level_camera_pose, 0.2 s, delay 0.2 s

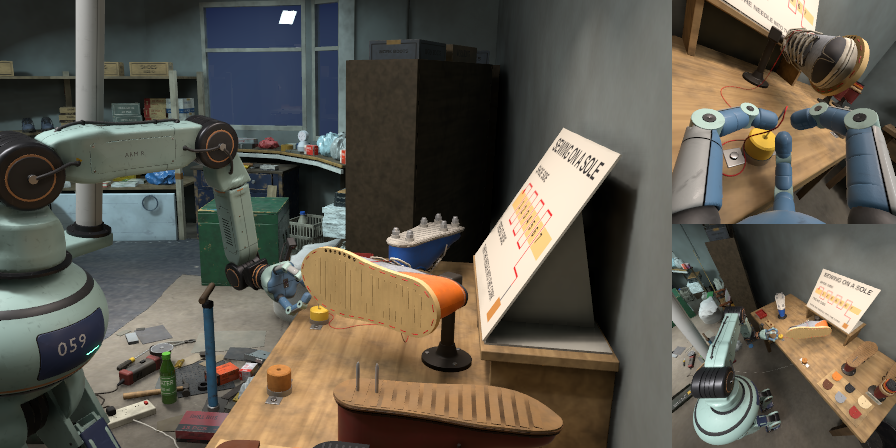R -52 434 1207, 68 -8 -73, -73 4 -68, 16, tips 0 -16 133, 14 8 132, -14 8 132. Base. Camera 505, 0 23 97, 100 0 0
R487609552568492427427504432016t500500500i500500500m500500500 B500500500

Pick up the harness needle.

R490609549568492427427503432017t500499500
